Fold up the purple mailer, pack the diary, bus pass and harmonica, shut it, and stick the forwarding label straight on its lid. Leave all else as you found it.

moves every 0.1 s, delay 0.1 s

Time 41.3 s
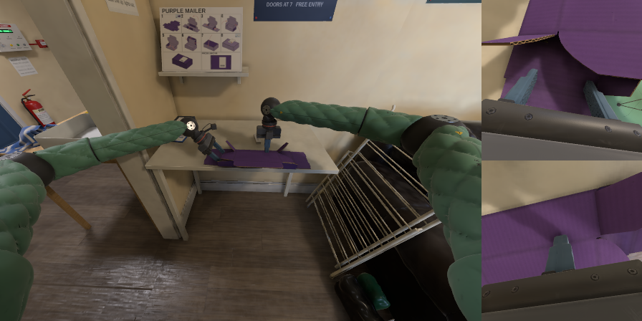C538 R533618420500599489600499496000e630555347 L477624416565576497496500400076e348576333

hold
hold
hold
hold
hold
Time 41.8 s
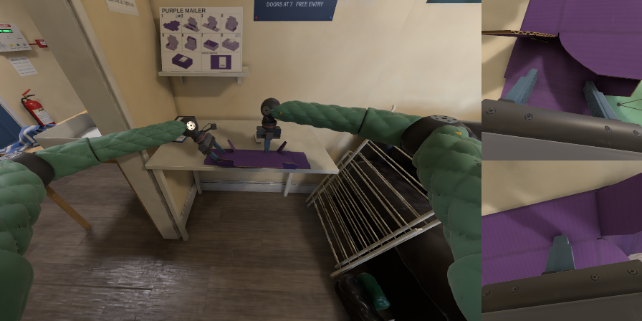C538 R533619420500599489600499496000e630555346 L477624415565576497496500400076e348576332

hold
hold
hold
hold
hold
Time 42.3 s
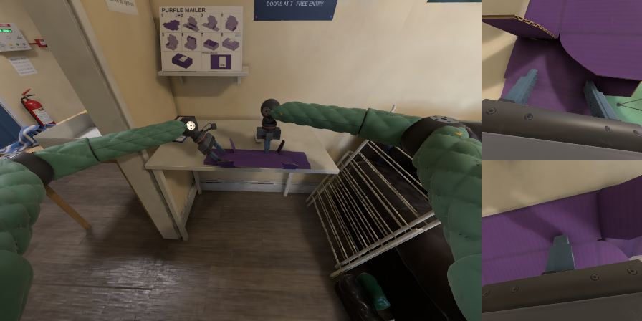C538 R533620419500599490600500496000e631556346 L477624415565576497496500400076e347576332

hold
hold
hold
hold
hold
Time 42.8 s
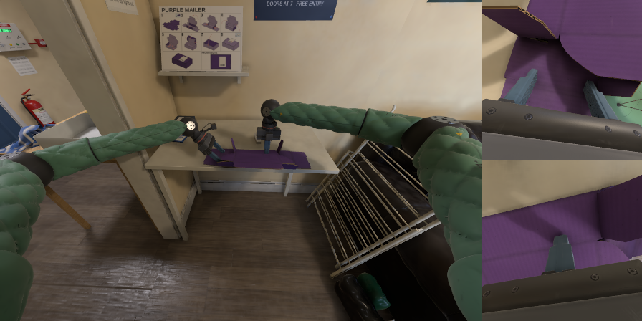C538 R533620419500600490600500496000e631556346 L477624415565576497496500400076e347576332

hold
hold
hold
hold
hold
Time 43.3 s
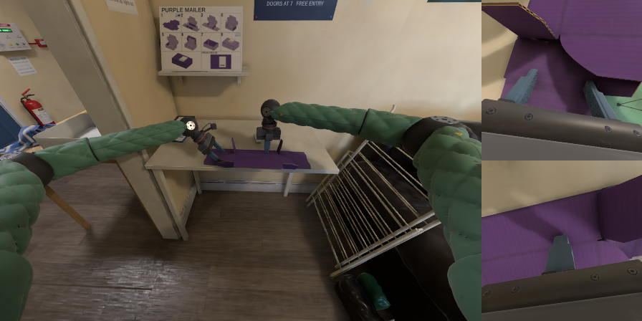C538 R533620419500600490600500496000e631556346 L477624415565576497496500400076e347576332

hold
hold
R505497501501500504500
R509485503499500508500
R509478510494500506500
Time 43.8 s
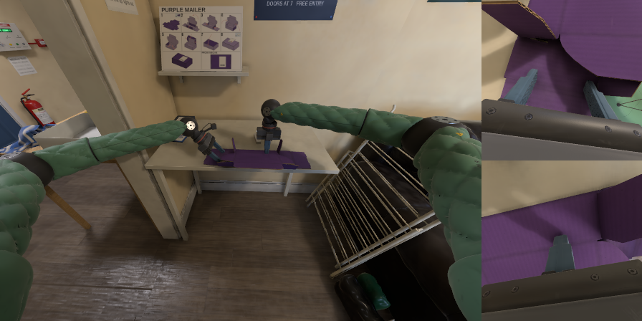C538 R533620419498599490600502496000e632556345 L477624414566575497496500400076e348576331

R506476517489499503500
R501480522485499501500
R502486524484499502500
R508492524485498508500
R516497523488498514500
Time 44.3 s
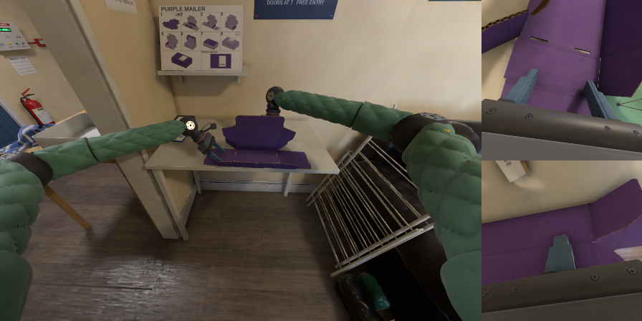C538 R536609428491595469600508496000e623555349 L477624414566576497496500400076e347576330

R523498523493499511500
R523497521
R513497512
hold
R501499499
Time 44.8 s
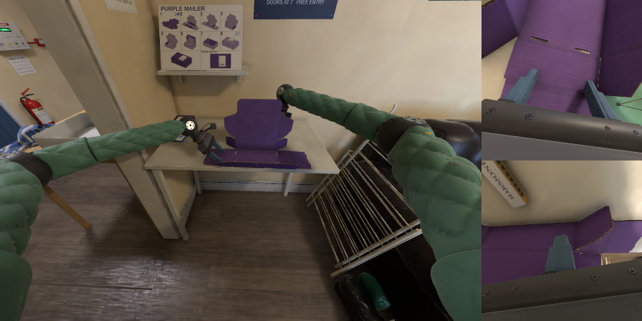C538 R544608439479588457598521496000e617558351 L476624414565576497496500400076e347575330

hold
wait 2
R502500499
hold
hold
R501500500
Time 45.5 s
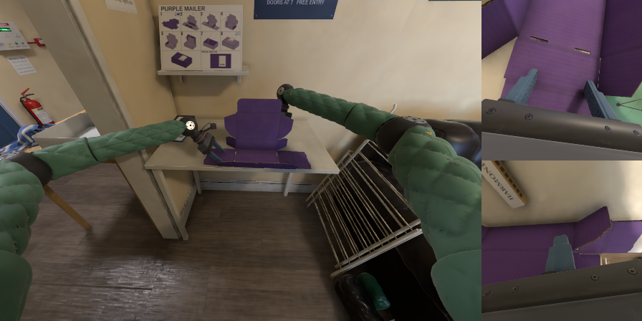C538 R545608439480588458598521496000e618558351 L477624414565576497496500400076e347575330

hold
hold
R502502505508490508500 L508492494504499506464
R504505511516480516500 L516474488508498511500
R506505512520477519500 L528464481511497513500
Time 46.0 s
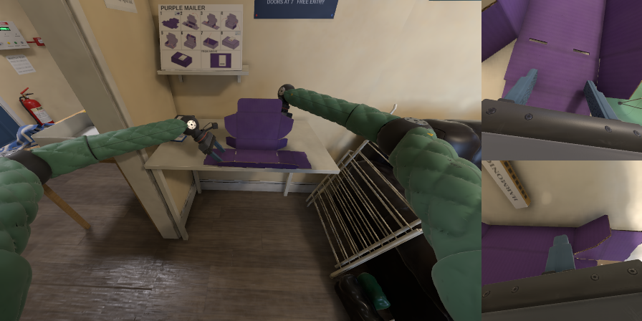C539 R546609441477590462596528508000e619559350 L479622412562579500496503400076e348574330

R505503511521475520500 L535465476512497513500e517468519
R505503511521475520500 L537471474512498513500
R503506511521475519500 L537474474512498513500
R505508511521475520500 L537481471512498513500
R505509509520475520500 L536489469511498512500e537478526
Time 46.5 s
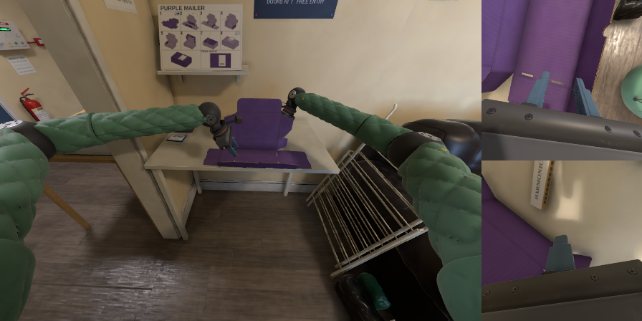C538 R547612447459589480569545557000e628568345 L495607401543588520498523403040e355557339

R506511503521475520500e505528493 L533503465509499510500
R505511496520476519500e506529490 L526517467507499508500
R505510490519477518500e506531488 L515530486
R504513486517479516500 L505540505501500502500
R501506491510488510500 L499532512
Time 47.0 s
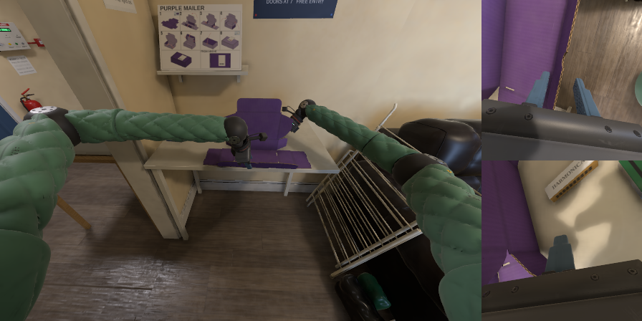C538 R550619447434574487513529595000e634582338 L510614387527590534495537407040e370551350

L499520507
L499508503
R500498498500500500500
hold
hold
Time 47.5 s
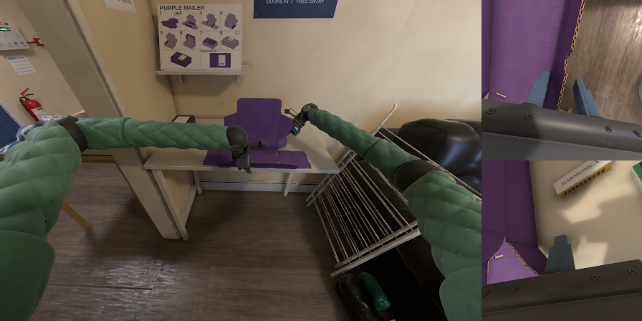C539 R551620446431571486505524597000e637587336 L510622390527590534495536407040e372557350

hold
hold
R498498499 L498499499
R497498499 L497499499
hold
hold
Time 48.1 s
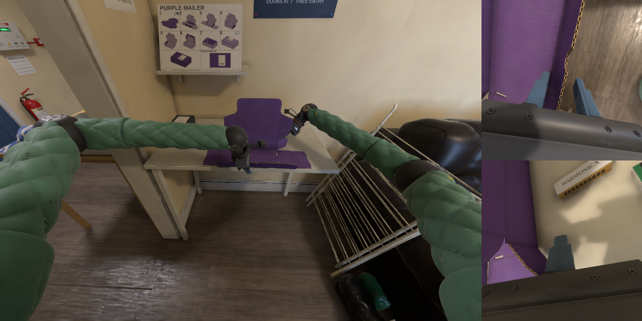C539 R550620446431571486505524597000e636587336 L509622390527590534495536407040e371557350

hold
R500499501 L499500505490500500460
R500499503 L499500512479500500500
R499499503 L500499515475500500500
L500499513477500500500
L500498508486500499500
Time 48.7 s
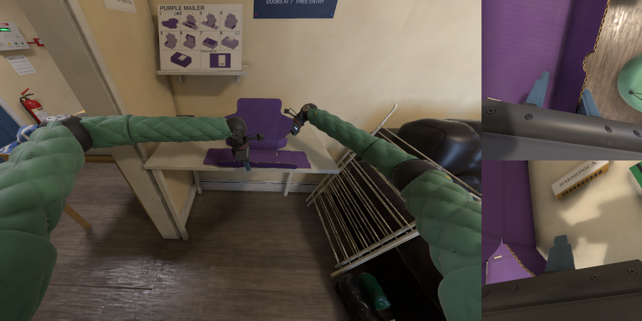C539 R550620447431571486505524597000e635587337 L509622395527596511495513401040e374558352

R501497497 L500499502
R512497490502500500500 L499503498499500500500
R523498481505500500500 L499507498
R525499472507500500500 L500508498
R520501465509500501500
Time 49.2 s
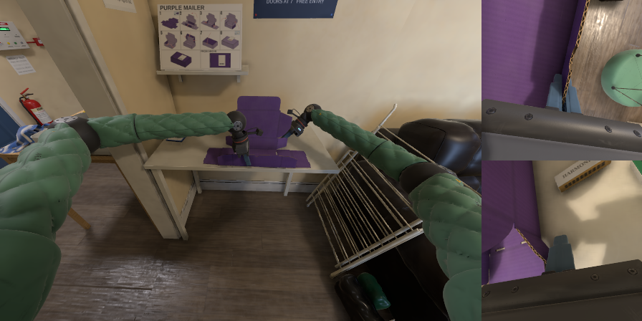C539 R556620443431571488505521598000e642587332 L509622397528596499495500400003e376560353

R509501466512500501500
R501502468515500500500
R490501472517500498500
R484502473519500495500
R476501479518501490500
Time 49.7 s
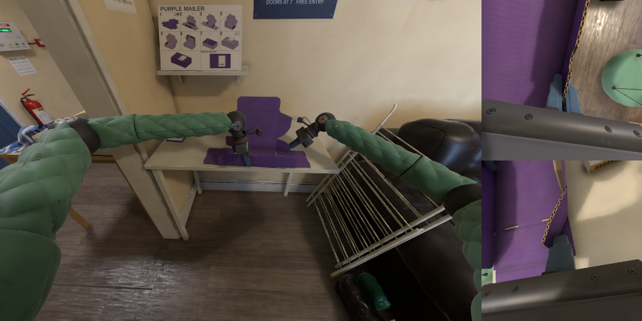C538 R559621426431572507506496600000e660590313 L509622398528596499495500400003e376560353

R470500485518502486500
R468498493518504484500
R471498500517506483500
R472498508518507483500
R474498515518507484500e477496527
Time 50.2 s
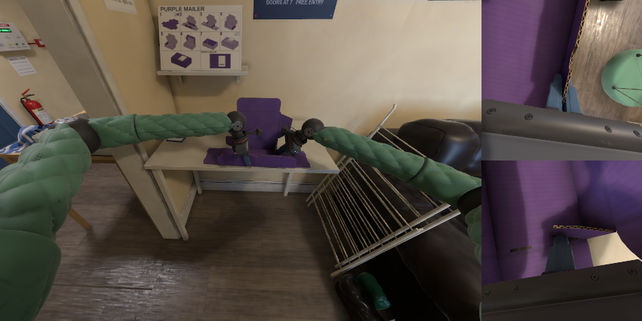C538 R546622420450580534505464593000e662586313 L509622398528596499495500400003e376560354

R481497516513506489500
R488497514508504493500
R494499511504502497500
R496499509
R498499505
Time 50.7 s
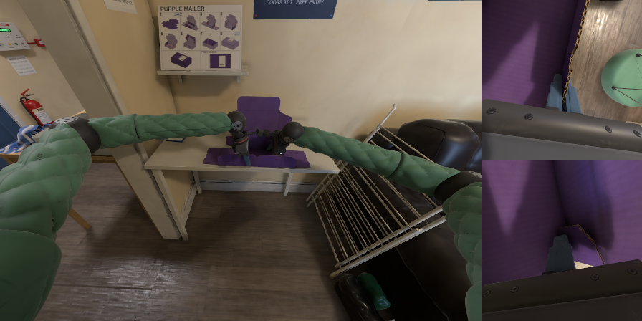C538 R536622428471577557504441581000e654585322 L509622398528596499495500400003e377560354

R499499500
R504498490498499502500
R510499482494497504500
R518500479488495509500
R523500480484493514500
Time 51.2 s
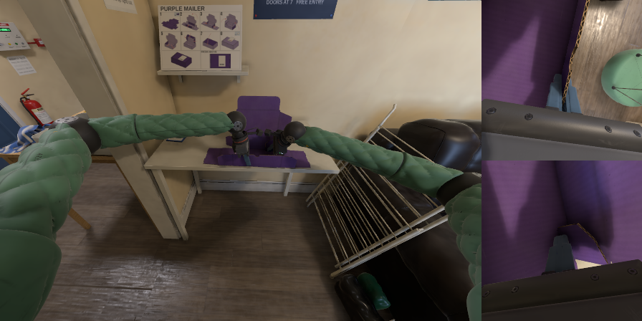C538 R538622425468578554504445583000e656585320 L509622398528596499495500400003e377560354

R524499487483493515500
R524498494485494514500
R523495497491496509500
R521492497
R514492498499500501500
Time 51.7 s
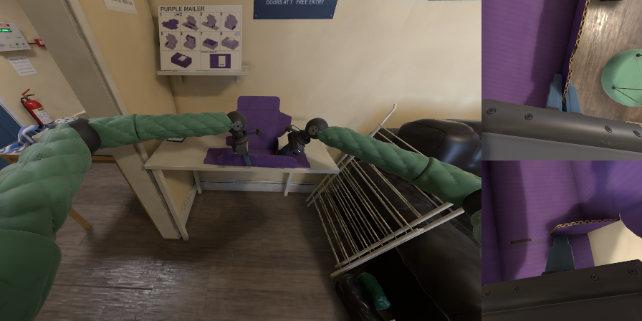C538 R550622420446579529505469595000e665586310 L509622398528596499495500400003e376560354

hold
hold
hold
hold
R512495483499500499500
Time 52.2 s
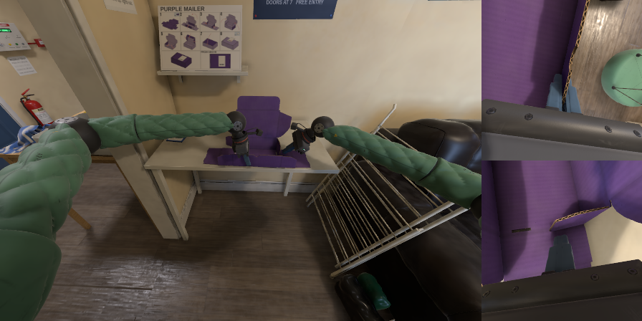C538 R554620419445579528505470595000e666585308 L509622398528596499495500400003e376560354

R525492467497500497500
R532490461496501497500
R531490461495501497500e521486471
R529490461495501497500e520486470
R523492461495501497500e517489472
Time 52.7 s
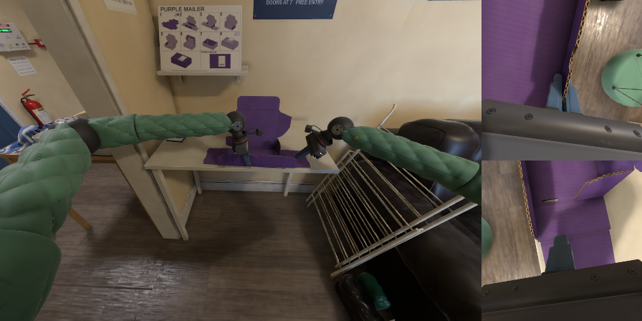C538 R568616402449583524505475597000e676579295 L509622398528596499495500400003e376560354

R501500466495500497500e507496488
R476507474495500497500
R460512483495500497500
R459513492496501498500
R478508506495501499500
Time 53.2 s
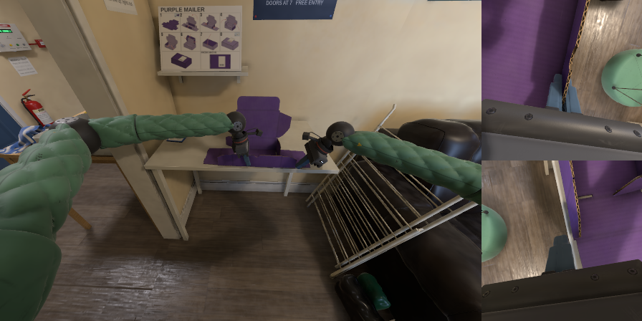C538 R561620389453587517505483598000e679578291 L509622398528596499495500400003e376560354

R498502518495500500500
R505498526494500500500
R501499527493500500500
R492499528493500500500e478502532
R485500527494500500500
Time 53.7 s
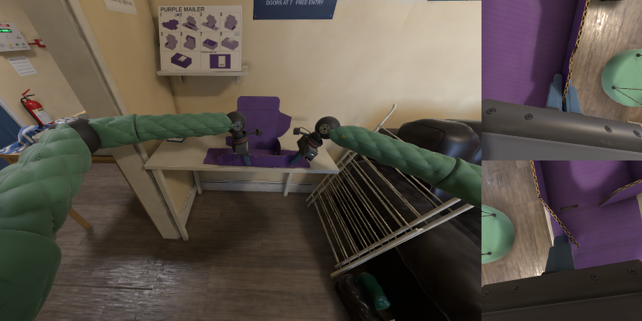C538 R559621398454588508505494600000e671581303 L509622398527596499495500400003e376560354

R478500522494500499500
R473500515493500497500
R471499509493500496500
R471499503493500497500
R473500494493500497500
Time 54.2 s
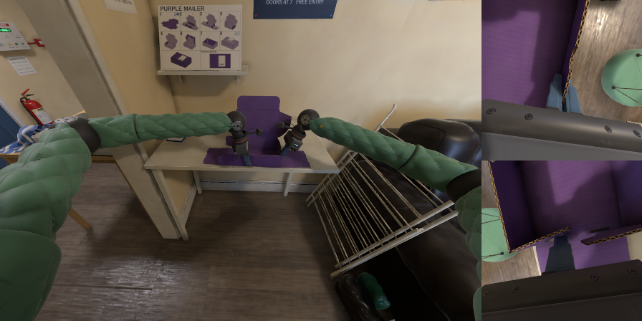C538 R546622409457590495505508600000e658580320 L509622398527596499495500400003e376560354

R473499488493500497500
R479498487495500498500
R486498487497500499500
R491499488
R494499490
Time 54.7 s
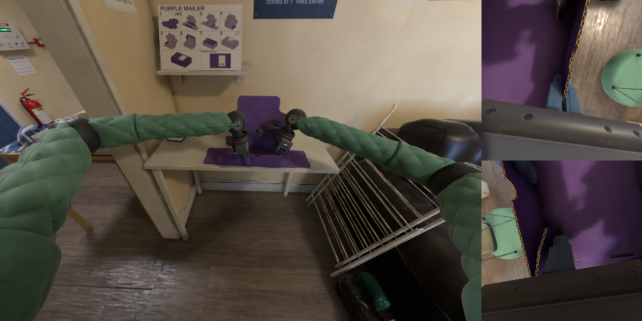C538 R535622403460591486505517598000e651581326 L509622398527596499495500400003e377560354

R497499494
R499499499
R505499508501500500500
R512499516502500500500
R520498517505500502500
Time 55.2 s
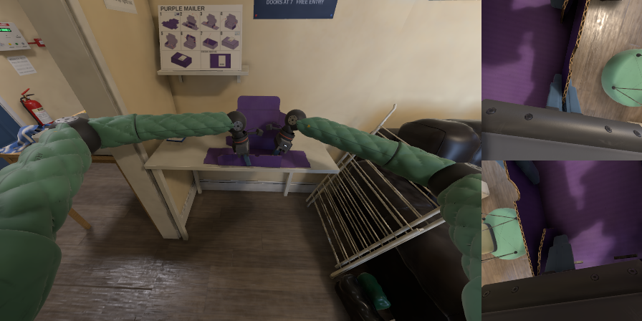C538 R535622403460591487505517598000e651581326 L509622398527596499495500400003e377560354

R525498514507500503500e511501489
R526498506507500503500e514500486
R524497501506500502500
R523495499504501501500
R522492498
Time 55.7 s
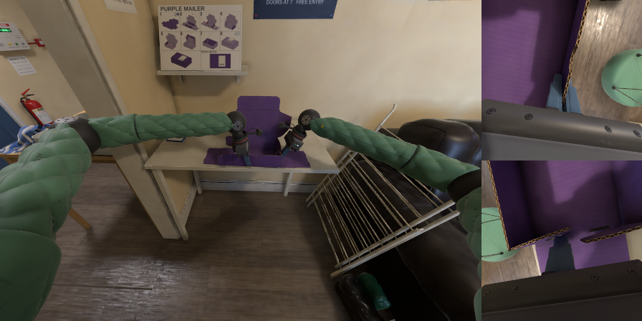C538 R549621409456590497505506600000e658580319 L509622398527596499495500400003e376560354

R513494498500500500500
hold
hold
hold
hold
R519498501500501494540
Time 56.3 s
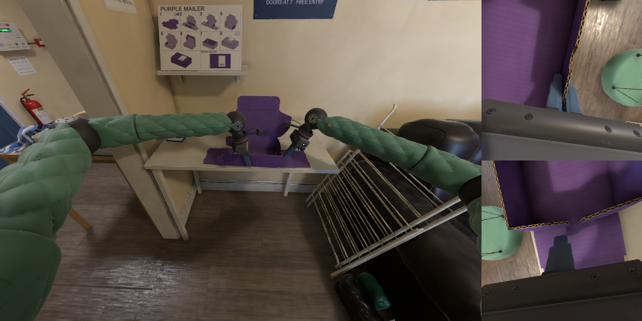C538 R554620408456590497505505600000e662579315 L509622398527596499495500400003e376560354

R537497503500501487540
R544495504501502484540
R543495504501502483540
R543496503500502483534
R543498503500502483500e502485500
